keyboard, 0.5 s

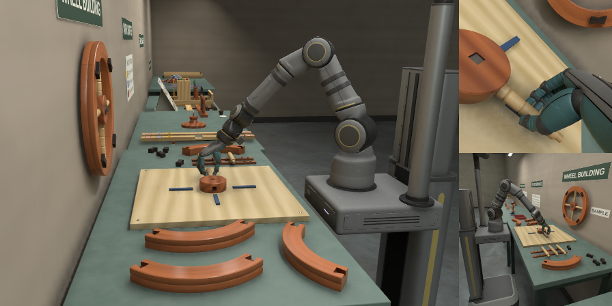R -61 423 1332, 0 100 -4, -100 0 -10, 14, tips 12 24 104, 18 50 106, 3 52 105. Base. Camera 463, 0 26 97, 100 -1 0

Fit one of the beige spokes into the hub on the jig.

> f1 z2 thumb -1 -12 3 index 1 10 3 middle 0 4 1
